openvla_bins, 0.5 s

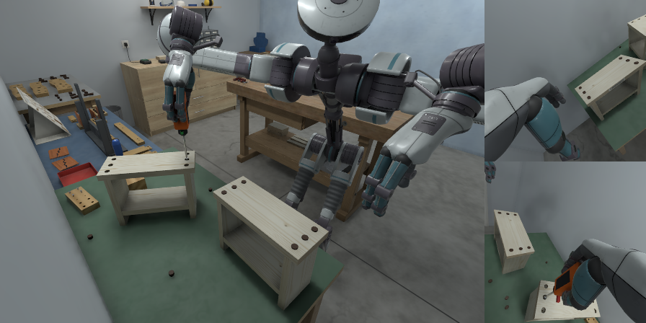R -173 -145 737, -3 85 53, -21 51 -83, 36, tips 9 31 151, 30 84 153, 7 91 154. L 292 58 493, -1 84 54, 81 -31 50, 100, tips 21 3 153, 30 -118 155, 6 -118 154. Base. Camera 646, 0 -85 -53

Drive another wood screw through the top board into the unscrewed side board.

128 129 129 128 128 128 45 128 128 128 128 128 128 128 128 128 128 128 128 128 128 128 214 128 128 128 128 128 128 128 128 128 128 128 128
